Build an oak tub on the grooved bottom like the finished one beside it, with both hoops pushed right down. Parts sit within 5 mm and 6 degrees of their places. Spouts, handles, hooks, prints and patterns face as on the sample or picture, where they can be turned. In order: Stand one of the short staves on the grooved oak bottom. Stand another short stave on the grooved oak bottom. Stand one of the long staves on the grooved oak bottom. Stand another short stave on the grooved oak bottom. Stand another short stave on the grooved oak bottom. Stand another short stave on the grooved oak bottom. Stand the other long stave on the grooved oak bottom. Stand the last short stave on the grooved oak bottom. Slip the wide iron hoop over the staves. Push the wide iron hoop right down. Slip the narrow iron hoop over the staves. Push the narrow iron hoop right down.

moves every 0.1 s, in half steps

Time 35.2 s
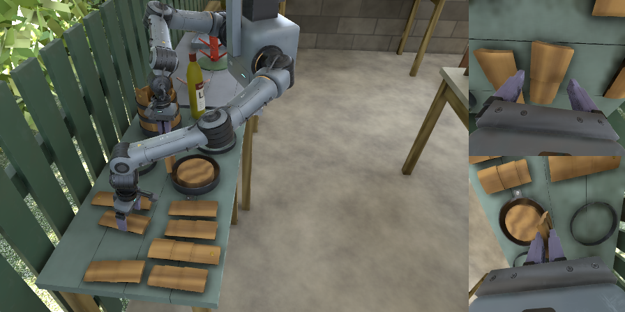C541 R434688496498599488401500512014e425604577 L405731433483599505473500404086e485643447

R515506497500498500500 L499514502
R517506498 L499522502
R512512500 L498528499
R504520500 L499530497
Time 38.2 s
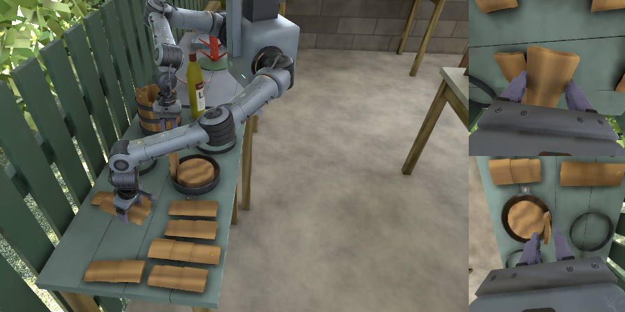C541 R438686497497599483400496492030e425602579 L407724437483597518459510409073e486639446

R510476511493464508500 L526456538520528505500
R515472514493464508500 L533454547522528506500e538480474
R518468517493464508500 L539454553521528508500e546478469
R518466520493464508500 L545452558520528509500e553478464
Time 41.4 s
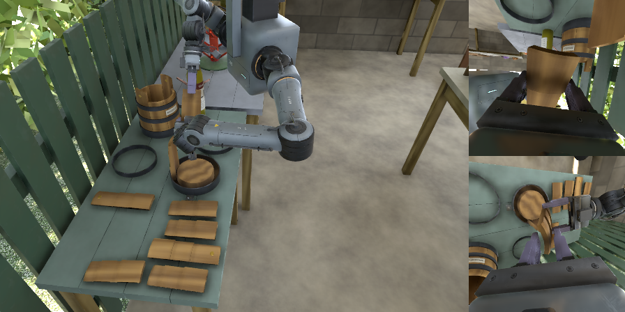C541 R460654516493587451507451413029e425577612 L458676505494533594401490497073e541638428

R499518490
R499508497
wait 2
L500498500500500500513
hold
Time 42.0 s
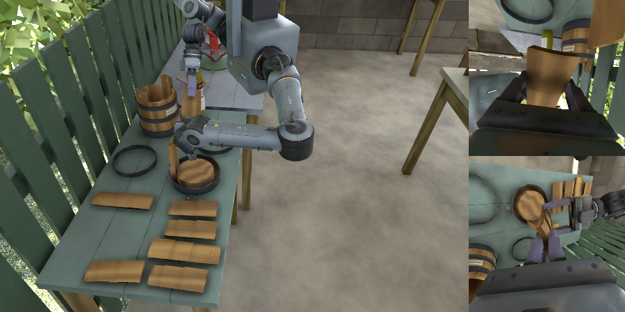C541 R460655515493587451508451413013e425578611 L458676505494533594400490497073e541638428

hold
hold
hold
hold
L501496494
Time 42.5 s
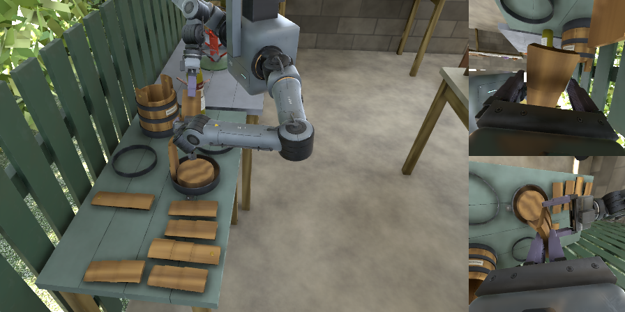C541 R460655515493587451508452413013e425578610 L458676505494533594401490497086e541638428

L502490480
R500498500498502499500 L501482466
R500498500499506497500 L502478457498500503500
R500498500501512494500 L502484464493502508500
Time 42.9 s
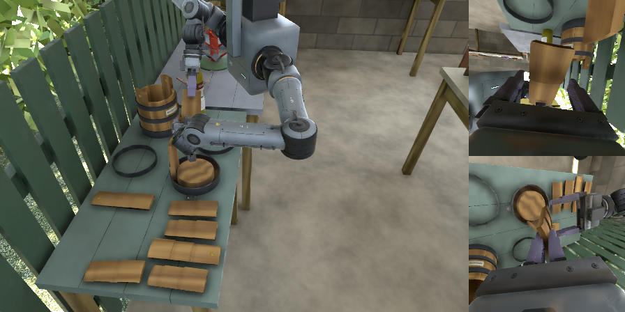C541 R460655516493587451505451413013e425578610 L458672498494534594401489497086e543636428

R502496501503518490500e505492499 L499496481489504515500
R503496506504524486500 L495506493484506519500
R504496509505530484500 L490510494482508522500
R506498510506532482500 L484514491481508524500
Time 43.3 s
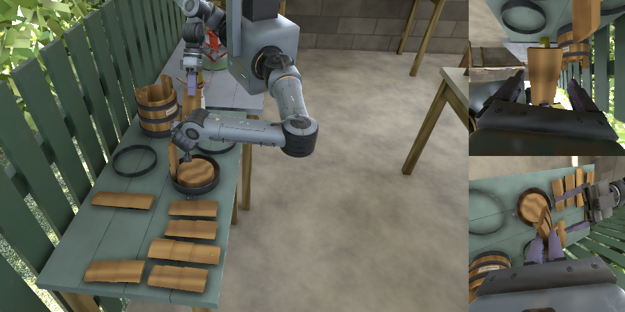C541 R460655517494589455485454412013e426577610 L457673495492542590403476503086e542634427

R506500513506532482500 L482518487480508523500
R510500515505532484500 L479520488481508521500
R510502518505534484500 L476520486481510521500
R509504519505534484500 L473524482480512523500
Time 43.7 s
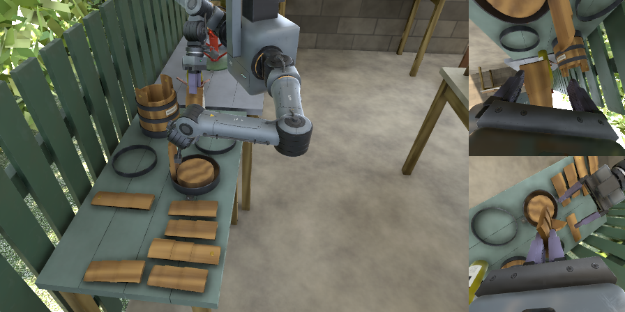C541 R462655520494592460457462418013e426577609 L452677492490554584409461514086e538633427

R509506519505534484500 L470526480480512523500e472486500
R511508520506534485500 L468528479479510520500e470490499
R511510520505532487500 L466530478479512520500e467494501
R509510519505534487500 L465532477479514520500
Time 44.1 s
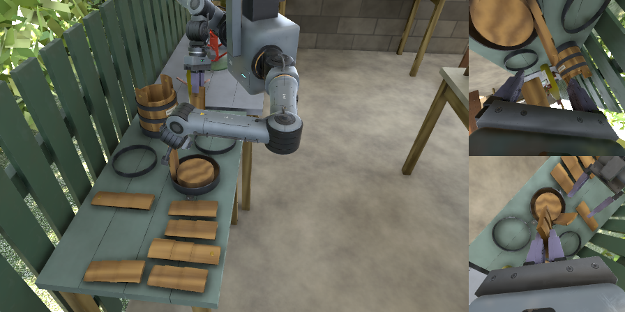C541 R464657524495594465434471431013e425578608 L446683488488564576419450529086e531631428

R508512521505534487500 L463532476480514518500
R509512519505534487500 L463534476478514517500
R509514519505534487500 L461536475478514517500
R508516518506534490500 L460536474478514517500
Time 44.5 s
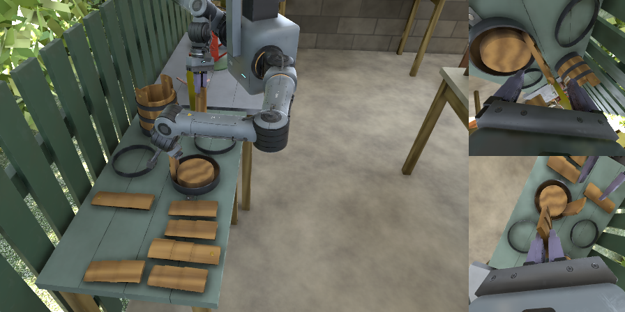C541 R467660529496595471415481450013e424579607 L437691482486574566430445546086e522631429

R506516517506534490500e501502494 L460536474478516517500
R504518516506534490500e499504495 L460536474479516516500
R503520515506536490500e497508494 L460538474479516516500
R500520512506536490500 L461538472478518515500
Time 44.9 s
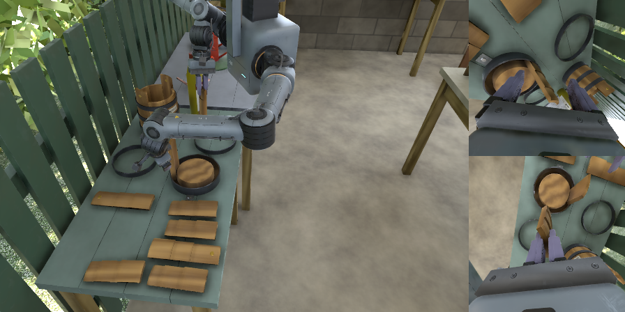C541 R468664533497597476404490474013e424581605 L428699477484581556444446563086e514630431

R498520508506536490500 L461538472478518515500
R494522506507536492500 L460538474479518513500
R494524503507534492500 L464540474479518513500
R491524499507534492500 L464536474477518512500
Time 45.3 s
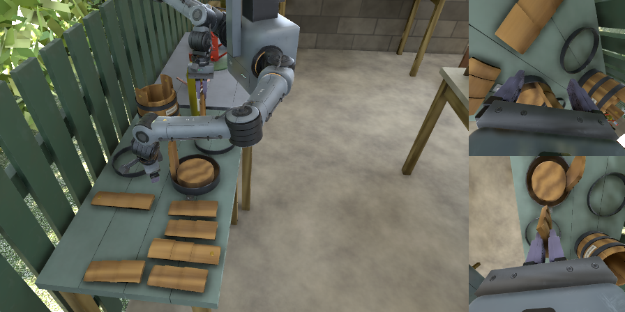C541 R467669534498598482400498501013e422584603 L419708471482588544460453579086e505630434

R488524497506536494500 L466536475478518510500
R483524493506536494500 L465536477478520510500e462494517
R479526488506536494500 L468538479478520510500
R476526481506536494500 L470534480478520510500
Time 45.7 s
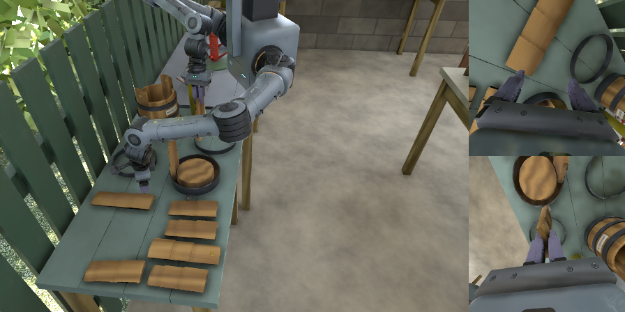C541 R463674532498599487404502529013e421588599 L412716466481593532476464590086e497630438

R474526478507536495500e509500480 L474534480477520507500
R468528475506536497500e515492479 L476534481478520506500
R464528470506536497500e508506475 L480532483478522506500
R459528462506536497500e505518468 L483530485476522505500
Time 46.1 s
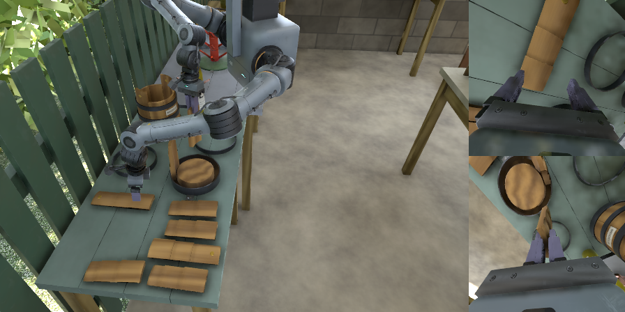C541 R456681527499600493416503554013e422589593 L407724462480596519494480598086e490630442

R454528457506536497500 L486528487476520505500
R453528454505534499500 L490524489479520504500
R455526455505530499500 L493520491480518502500
R464518463504522500500 L496514495486514501500
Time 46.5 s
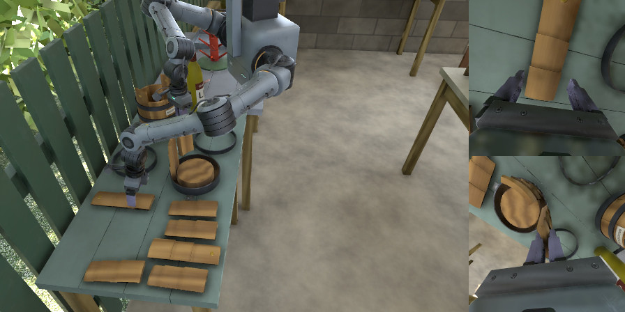C541 R446687517500600499433501574013e424595585 L404729459480598506509496600086e486631446

R476510477502514501500 L498508499493508500500
R490504489500506500500 L501504498496504500500
R498502496500502500500
hold
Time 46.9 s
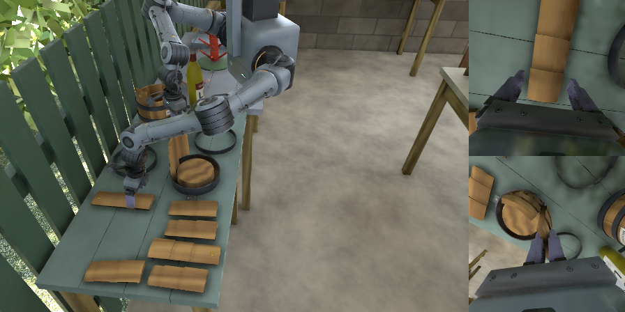C541 R443689514500600500438500578013e425597582 L404730459480598503513500599086e485631446

hold
R503502495 L498502499
R506504490 L498506499
R510506487 L500514500
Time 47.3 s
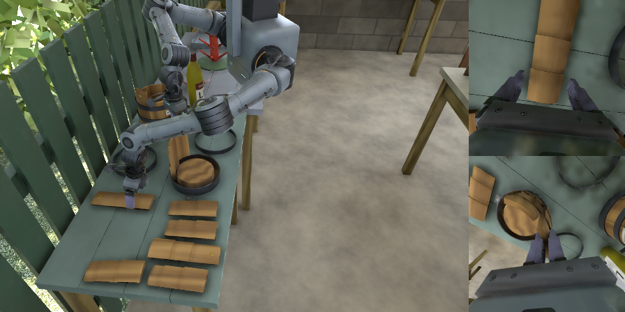C541 R444689512500600500438500579013e425597581 L404731459480598503513500599086e484631447

R511506485 L500522500
R506512490 L500530500
R502518497 L498530499
R500524500 L500524500
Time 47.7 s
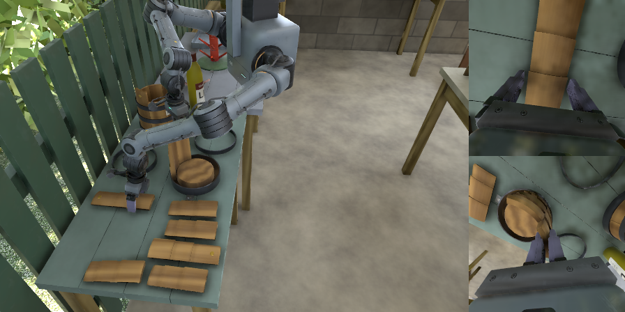C541 R445693510500600500438500578013e426599579 L404737459480598503513500599086e483634448

R500530500 L500514500
R500530500502498501500 L500506500
R500526500
R500516500
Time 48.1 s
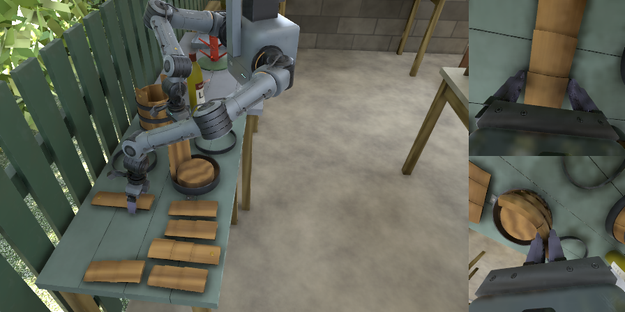C541 R445699510499600501437499578013e426602577 L404739459480598503513500599086e483636448

R500506500
hold
R500502500
hold
hold
R500500500
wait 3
R500500500500500500517 L500500500502500501479
hold
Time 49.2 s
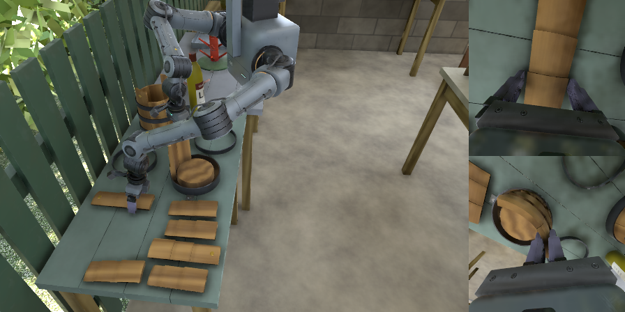C541 R445699510499600500437499578013e426603577 L404739459479598503513500599086e483636448

L500500500
hold
hold
hold
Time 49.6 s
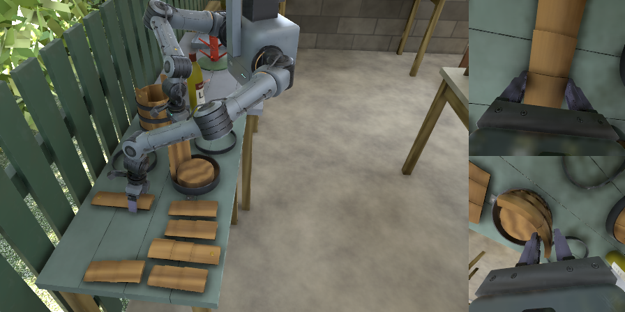C541 R445699510499600500437499578030e426603577 L404739459479598503513499599074e483636448

R500494500 L500494500
R500482500 L500482500
R498464499498500499500 L498466499499500502500
R499446497498498496500 L500448500500502504500
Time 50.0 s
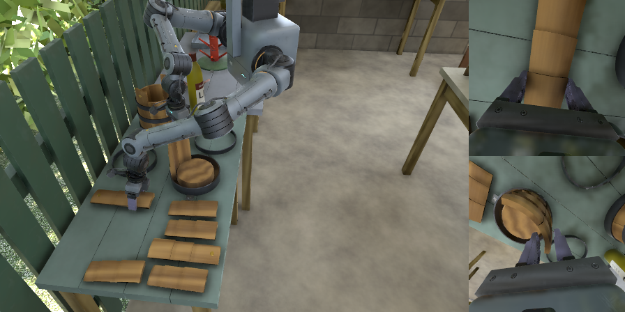C541 R445695510500600500437500578030e426601578 L404735459479598503513500599073e484634447

R496438495495492493500 L504438500503504511500
R490440489490488485500 L512438503505508519500
R477444484486484480500 L525442508506512525500
R460444474483480478500 L541442513508514530500
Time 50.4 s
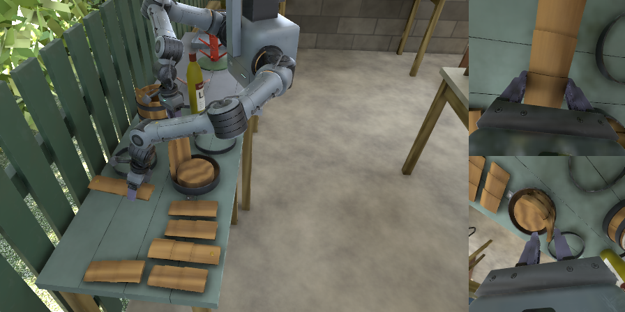C541 R442682508510599493431512572030e423596585 L407721460467594507519499598073e497628438

R446444466481480477500 L559446514509514533500
R435446460481480477500 L573450515508514535500
R431450455479480476500 L579456516508514535500
R431456452476480477500 L580462517506514534500
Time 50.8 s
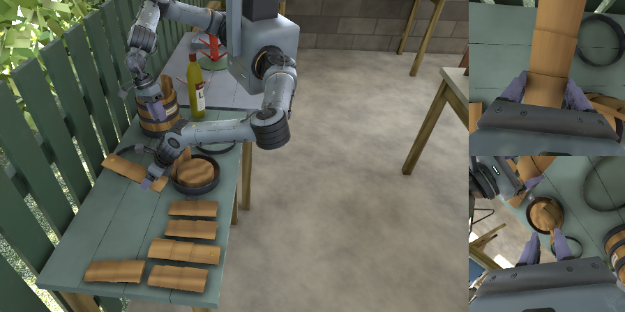C541 R428669500529594482425535557030e421596588 L422710463445582517530500595073e527629428

R436466451477482480500 L579468516505514535500
R448476451476482481500 L574474516505514535500
R460486453474482480500 L564478514505512535500
R475500460473484482500 L547482511503510534500
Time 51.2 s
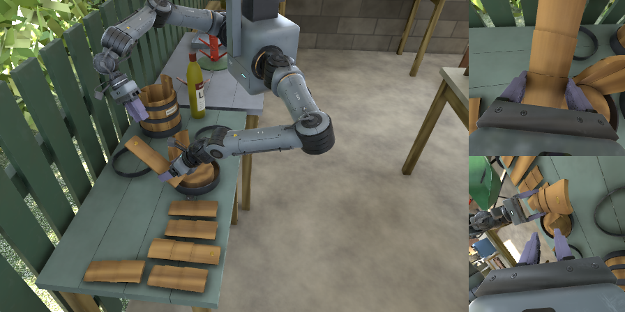C541 R417664489547583471426555538030e424601580 L438704466428564526538507592073e557633429

R491510467477488484500 L530486508503508530500
R503514479484492488500 L516492505503506523500
R508510486490494494500 L504496500501504514500
R504506493
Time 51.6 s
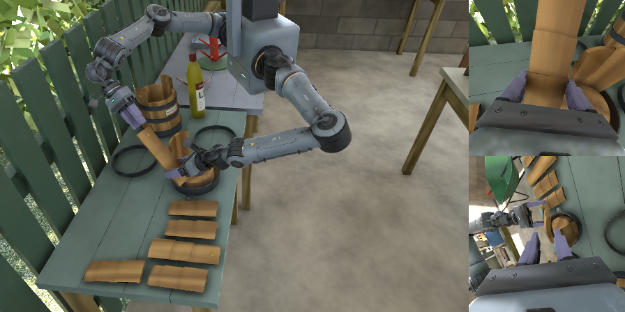C541 R417666484557574464429566524030e423608578 L442702467419550530541512590073e566634432

R501502498498500499500
hold
L500498500
hold
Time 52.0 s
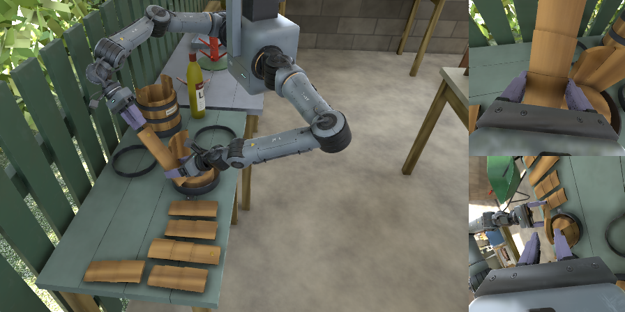C541 R417666484557574464429566523030e423608578 L442702467419550530541512590073e566634432

hold
R505508496
R511518493
R520528489
